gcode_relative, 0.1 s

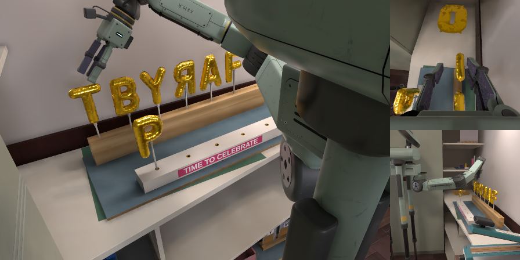R 763 253 290, -7 67 -74, 100 9 -1, 51. Camera 2 301 544, 78 -34 -53, -43 -90 -6

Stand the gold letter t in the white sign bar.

G91 G1 X2.2 Y1.6 Z0.0
